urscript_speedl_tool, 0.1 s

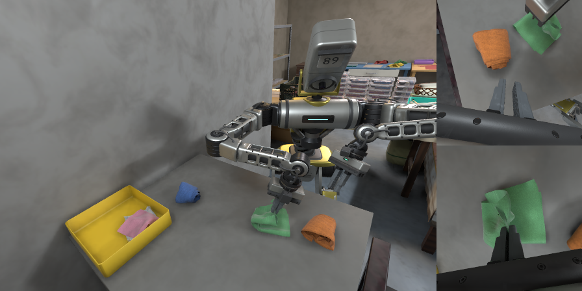R 159 573 581, -30 95 9, 93 32 -21, 3. L 369 507 601, -43 88 -19, -40 0 92, 14. Base. Camera 637, -4 45 89, 100 8 0

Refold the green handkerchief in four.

speedl(in_tool([-0.001, 0.034, 0.024, 0.00, 0.00, 0.00]), a=5) # right
rq_move(247) # right
speedl(in_tool([0.000, 0.000, 0.000, 0.00, 0.00, 0.00]), a=5) # left
rq_move(223) # left
set_base([0.000, 0.000, 0.00])
